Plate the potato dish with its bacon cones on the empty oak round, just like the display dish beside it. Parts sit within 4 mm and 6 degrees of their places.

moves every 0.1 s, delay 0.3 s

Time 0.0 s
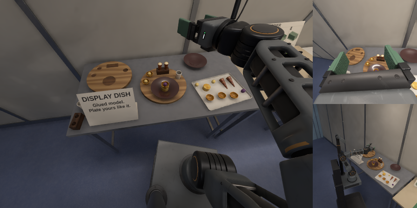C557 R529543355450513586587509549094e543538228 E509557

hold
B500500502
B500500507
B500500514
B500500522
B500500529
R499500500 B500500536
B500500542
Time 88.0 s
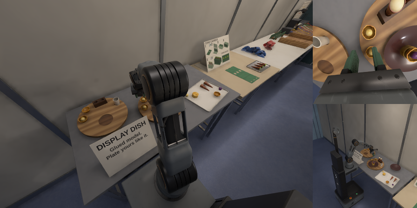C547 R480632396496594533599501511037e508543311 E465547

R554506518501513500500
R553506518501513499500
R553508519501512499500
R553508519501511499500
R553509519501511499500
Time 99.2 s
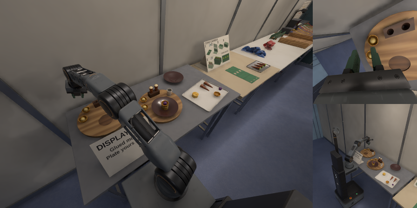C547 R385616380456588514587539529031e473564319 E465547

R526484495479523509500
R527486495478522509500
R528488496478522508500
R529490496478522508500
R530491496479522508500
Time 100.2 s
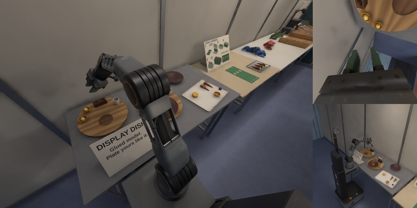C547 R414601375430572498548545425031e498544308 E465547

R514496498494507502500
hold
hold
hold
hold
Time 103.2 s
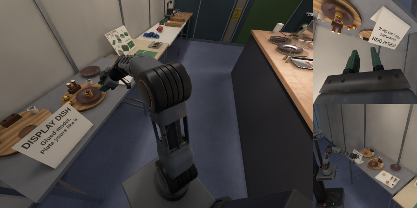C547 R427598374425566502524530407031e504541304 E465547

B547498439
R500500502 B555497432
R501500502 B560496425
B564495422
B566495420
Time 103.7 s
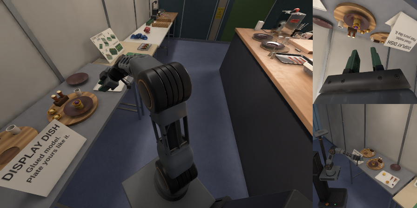C547 R427598374425566502524530407031e504541306 E465547

B566495421
B564495423
B560495428
B555496436
B547497446
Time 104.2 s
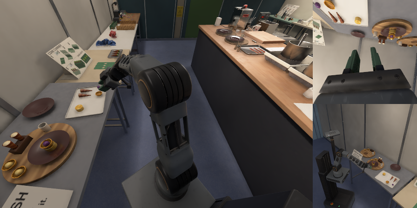C547 R428598374425566502524530407031e504541306 E465547

B539497457
R500499498 B529498468
B518499481
B508499493
R500499497
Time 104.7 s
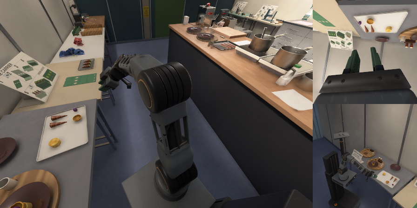C547 R428598374425566502524529407031e505541304 E465547

hold
R500500500
hold
hold
hold
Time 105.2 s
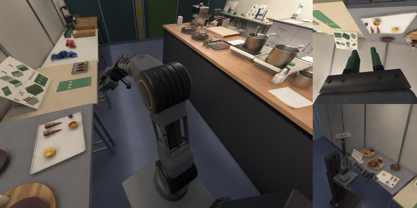C547 R427598374425566502524530407031e505541303 E465547

hold
B501500502
B503500508
B505500516
B507500525
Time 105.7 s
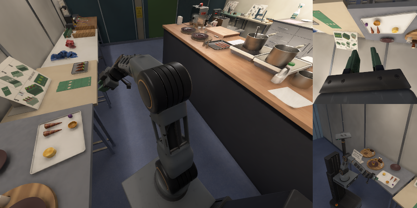C547 R427598374425566502524530407031e505541303 E465547

R499500499 B510500534
B513501542
B516501550
B518501556
B520501562
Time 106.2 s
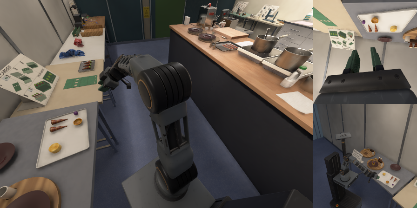C547 R427598374425566502524530407031e504541303 E465547

B522501568
R499500499 B524502574
B525502579
B526502582
B527502583
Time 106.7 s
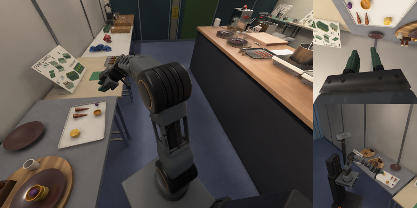C547 R427598373425566502524530407031e503541303 E465547

B528503586
B528503588
B528503587
B528503585
B528503584
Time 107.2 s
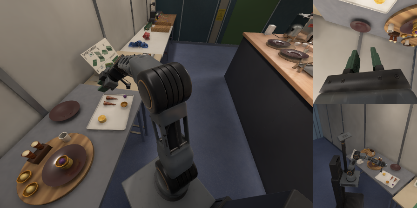C547 R427598373425566502524530407031e503541303 E465547

B527503581
B526503576
B525502572
B523502567
B521502563
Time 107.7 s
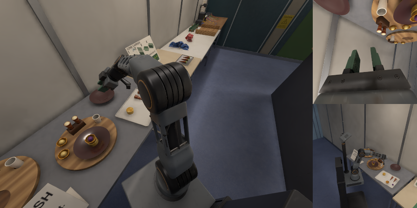C547 R427598373425566502524530407031e503541303 E465547

B519502558
B517502550
R501500501 B515501543
B513501536
B510501530
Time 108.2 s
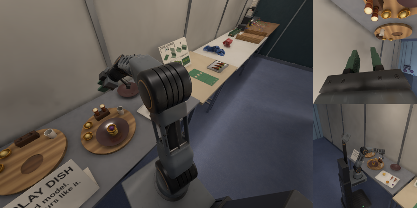C547 R427598373425566502524530407031e504541303 E465547

B507501522
B504501514
R501500501
hold
hold
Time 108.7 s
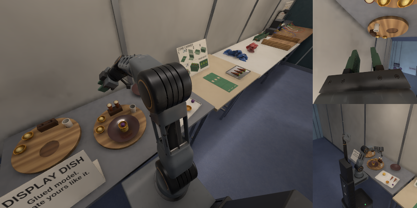C547 R427598373425566502524530407031e505541303 E465547

hold
B500500500 E502500
E519503
E549508
E580514
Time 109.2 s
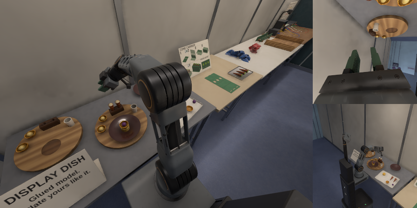C547 R427598374425566502523530407031e505541303 E465547

E600517
E598517
E574512
hold
hold
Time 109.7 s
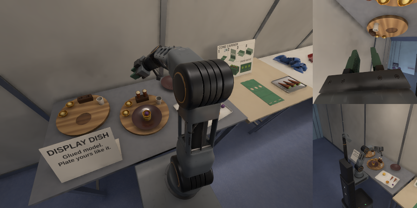C550 R486597392431566530487530405031e531540297 E487551

hold
hold
hold
hold
hold
R511502500497504500486
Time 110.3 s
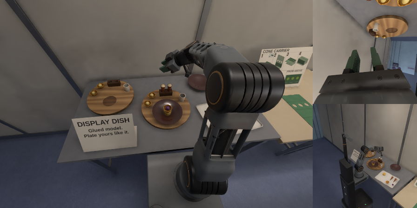C552 R510597393436566540473530408031e541539292 E496552

R522505500493509500500
R534510500489515501500
R540516501485520502500
R541519501483524504500
R539519500483525505500
R535517500483524506500
